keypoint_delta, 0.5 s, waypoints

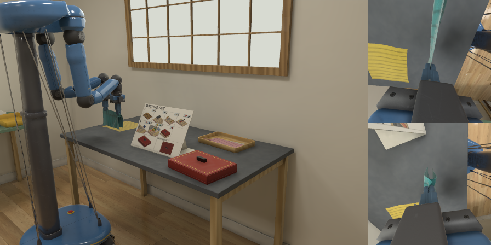R -460 453 2096, 0 100 0, -73 0 -68, 2. L -579 452 2223, -1 100 0, -73 0 -68, 2. Base. Camera 654, 0 25 97, 100 2 0

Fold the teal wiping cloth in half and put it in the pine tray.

R500500500498500497504500503 L500500500503500504497500498 B494485506
